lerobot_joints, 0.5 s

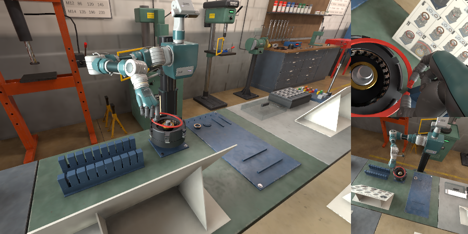R joints 116 94 -111 118 -105 62 -153, 465 -382 153, 0 0 -100, 100 1 0, 14, tips 18 26 108, 17 66 108, 6 45 63, -10 43 56, -22 42 51. Torso joints 694. Base. Camera 1060 -623 524, -75 45 -49, 51 86 2
{"j1.pos": 115.9, "j2.pos": 93.6, "j3.pos": -110.6, "j4.pos": 117.6, "j5.pos": -105.2, "j6.pos": 61.9, "j7.pos": -153.1, "grip.pos": 15, "thumb_x.pos": 18.2, "thumb_y.pos": 26.0, "thumb_z.pos": 107.7, "index_x.pos": 17.4, "index_y.pos": 65.8, "index_z.pos": 108.5, "middle_x.pos": 6.5, "middle_y.pos": 45.0, "middle_z.pos": 62.8, "ring_x.pos": -10.0, "ring_y.pos": 43.4, "ring_z.pos": 55.7, "little_x.pos": -21.8, "little_y.pos": 42.0, "little_z.pos": 50.6, "t1.pos": 694.4, "forward.pos": 0.0, "left.pos": 0.0, "turn_left.pos": 0.0}

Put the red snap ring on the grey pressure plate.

{"j1.pos": 114.2, "j2.pos": 93.4, "j3.pos": -111.7, "j4.pos": 117.8, "j5.pos": -106.9, "j6.pos": 59.4, "j7.pos": -151.8, "grip.pos": 0, "thumb_x.pos": 20.4, "thumb_y.pos": 51.7, "thumb_z.pos": 93.5, "index_x.pos": 22.9, "index_y.pos": 40.9, "index_z.pos": 91.4, "middle_x.pos": 6.5, "middle_y.pos": 45.1, "middle_z.pos": 62.8, "ring_x.pos": -10.1, "ring_y.pos": 43.6, "ring_z.pos": 55.6, "little_x.pos": -21.1, "little_y.pos": 41.1, "little_z.pos": 51.3, "t1.pos": 694.4, "forward.pos": 0.0, "left.pos": 0.0, "turn_left.pos": 0.0}
